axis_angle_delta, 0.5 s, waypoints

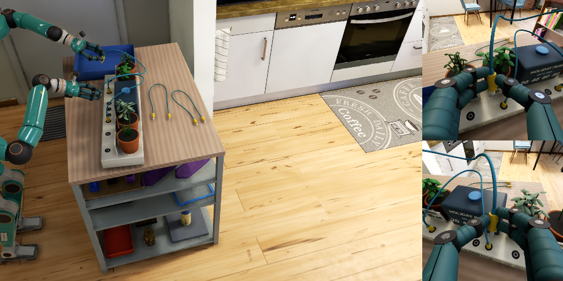R 640 -11 243, 84 25 -47, 30 -95 3, 6, tips 0 -11 144, 12 12 146, -12 12 146. L 642 280 238, 85 -27 -45, -31 -95 -1, 7, tips 0 11 144, 12 -12 146, -12 -12 146. Base. Camera 882 -1432 1293, 13 70 -70, 99 -16 2

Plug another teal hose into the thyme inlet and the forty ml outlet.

right position: 1.8 8.4 -6.5; rotation: 0.17 -0.92 0.35 11.3; gripper: 0.0; thumb: 0.0 2.9 -1.8; index: 0.0 -2.4 -1.2; middle: 0.0 -2.5 -1.3
left position: 1.1 4.6 -7.1; rotation: -0.14 -0.90 -0.40 12.7; gripper: 0.0; thumb: 0.0 -1.9 -1.0; index: 0.0 1.6 -0.7; middle: 0.0 1.7 -0.7
base: 0.0 0.0 0.0
